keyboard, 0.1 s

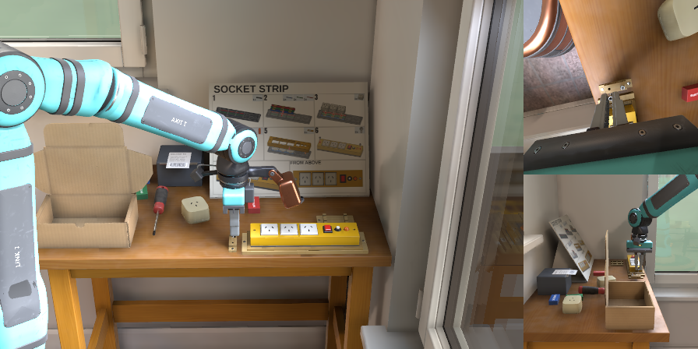R -61 867 1370, 0 100 1, -2 -1 100, 8. Base. Camera 918, 0 47 88, 100 0 0

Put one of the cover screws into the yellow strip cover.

> d11 r5 w2 x8
